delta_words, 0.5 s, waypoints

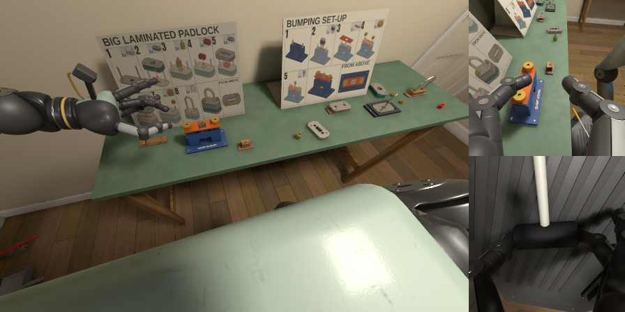R -4 1039 -50, 0 100 -1, 66 -1 -75, 69, tips 0 -46 145, 23 80 144, 0 41 147, -23 85 142. L -169 267 273, 89 34 31, 31 3 -95, 36, tips 0 28 145, 23 -103 129, 0 -26 146, -23 -98 133. Base. Head -16 58. Camera 1320, 0 85 52, 100 0 0

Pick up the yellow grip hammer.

R left 1 up 36 away 1 tipaway 0 close 14t500526495i500498501m500462489r500496502 L right 0 cw 1 close 1t500501500i500500501m500500500r500495495 B500500500 E501500
